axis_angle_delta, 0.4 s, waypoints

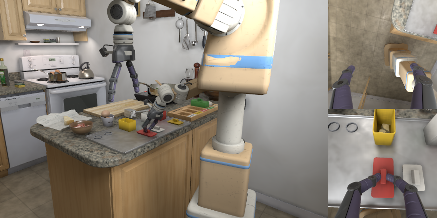R 421 -105 946, 48 -13 -87, -26 -97 0, 7, tips 0 -10 145, 0 14 146. L 294 287 1221, 0 0 -100, 0 -100 0, 126, tips 0 75 146, 0 -74 147. Base. Camera -115 926 1376, 38 -89 -27, -92 -40 1

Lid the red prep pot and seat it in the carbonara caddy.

right position: 0.2 -1.6 5.5; rotation: 0.41 0.74 -0.53 0.5; gripper: 0.0; thumb: 0.0 2.3 -1.4; index: 0.0 -3.6 -2.1
left position: 0.0 0.0 0.0; rotation: 0.68 -0.73 0.08 0.1
base: 0.0 0.0 0.0
